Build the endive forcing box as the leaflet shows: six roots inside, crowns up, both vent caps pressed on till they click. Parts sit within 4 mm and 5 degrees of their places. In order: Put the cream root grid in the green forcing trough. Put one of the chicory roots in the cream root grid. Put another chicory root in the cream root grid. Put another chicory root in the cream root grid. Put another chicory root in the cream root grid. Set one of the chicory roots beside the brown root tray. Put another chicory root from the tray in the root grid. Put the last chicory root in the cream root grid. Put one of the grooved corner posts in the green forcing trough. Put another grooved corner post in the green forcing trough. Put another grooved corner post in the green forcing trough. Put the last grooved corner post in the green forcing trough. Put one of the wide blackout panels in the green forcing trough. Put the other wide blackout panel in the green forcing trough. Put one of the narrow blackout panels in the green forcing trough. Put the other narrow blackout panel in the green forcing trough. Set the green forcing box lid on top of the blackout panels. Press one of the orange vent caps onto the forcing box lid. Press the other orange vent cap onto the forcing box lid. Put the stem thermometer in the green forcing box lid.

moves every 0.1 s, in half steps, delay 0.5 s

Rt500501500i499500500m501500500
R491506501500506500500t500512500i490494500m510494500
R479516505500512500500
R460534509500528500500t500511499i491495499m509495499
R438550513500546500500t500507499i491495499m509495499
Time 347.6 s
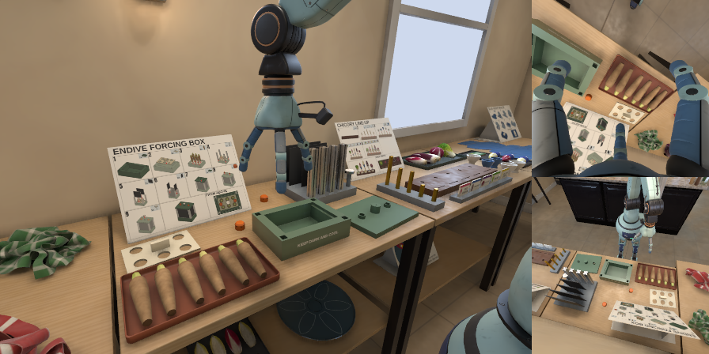C520 R506540374499600500415500447142t500418647i571541647m429541647e569437330

R424560518500558500500t500506500i490495500m510495500
R420566518500562500500t500505500i490494500m510494500
R421566517501564502500t500506500i489494500m511494500
R421566517501564502500t500507500i490494500m510494500
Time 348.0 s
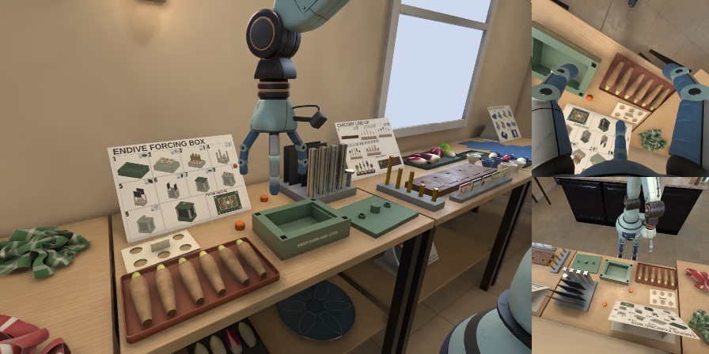C520 R501544375500600500410500457124t500430647i561535647m439535647e564439333

R421566517501562502500t500508500i490494500m510494500
R422566519501560502500t500508500i490494500m510494500
R422564519501558502500t500508500i490494500m510494500
R421566517501558502500t500509500i490494500m510494500
